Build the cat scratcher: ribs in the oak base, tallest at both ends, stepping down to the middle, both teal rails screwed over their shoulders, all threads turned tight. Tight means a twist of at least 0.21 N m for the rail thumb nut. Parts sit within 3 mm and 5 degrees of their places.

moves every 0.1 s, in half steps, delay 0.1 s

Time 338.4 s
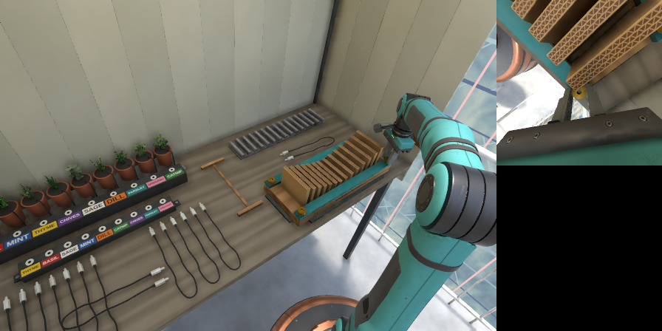C545 R637691447500600500487500599025

R500500498500632500500
R499500498500632500500
R499500498500632500500
R499500499500630500500
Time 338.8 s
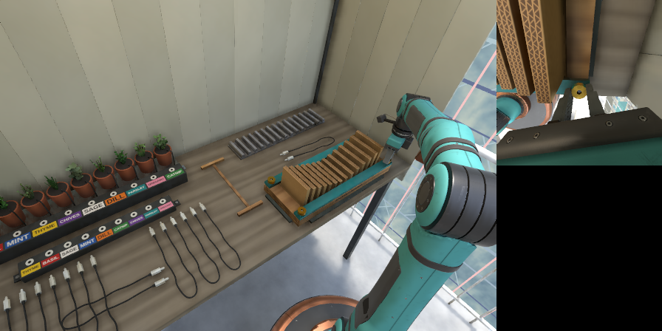C545 R637691447500600500571500570025

R499500497500618500500
R501500498500598500500
R500500498500562500500
R500500498500530500500
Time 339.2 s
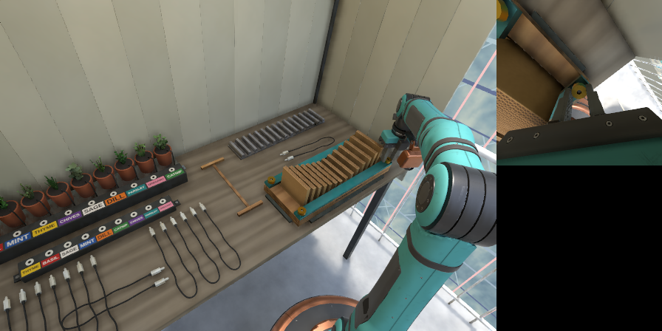C545 R637691447500600500600500503025

hold
hold
hold
R500500498500474500510
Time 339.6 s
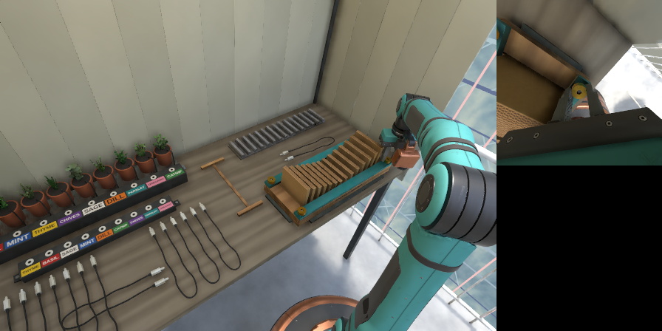C545 R637691447500600500599500490025

R500500498500444500506
R500500498500408500500
R500500498500386500500
R498500498500372500500
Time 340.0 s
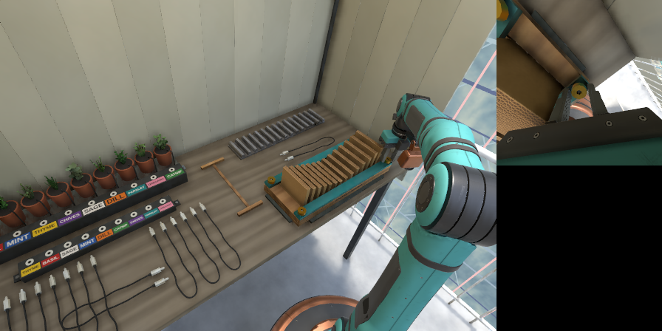C545 R637691447500600500598500519031

R499500497500368500500
R498500499500368500500
R499500499501368499500
R499500498502368499500
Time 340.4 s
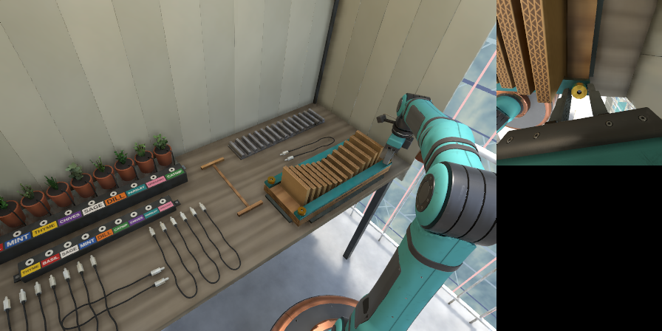C545 R637691447500600500554500584031

R499500498502368499500
R500500498500368500500
R500500498500368500500
R501498498500368500500
